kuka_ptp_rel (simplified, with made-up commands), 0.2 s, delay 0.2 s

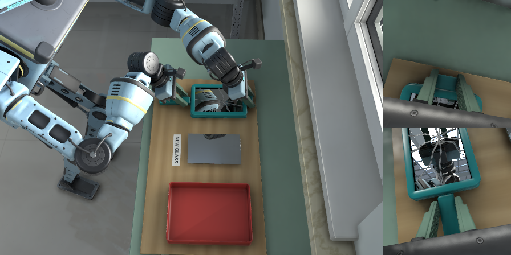R joints 100 17 -75 111 -140 92 67, 530 9 807, 52 16 -84, 28 -96 -1, 27. L joints 107 3 -66 54 -144 83 61, 741 71 808, 50 14 -85, 27 -96 0, 31. Torso joints 302. Base. Camera 795 -743 1900, -16 51 -85, 95 30 0

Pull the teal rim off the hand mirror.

R: PTP_REL {A1 1.17, A2 -0.17, A3 1.10, A4 0.93, A5 1.33, A6 1.67, A7 0.10}
R: GRIP(0.0)
L: PTP_REL {A1 1.09, A2 -0.22, A3 0.96, A4 -1.06, A5 2.09, A6 1.21, A7 -1.63}
L: GRIP(0.0)
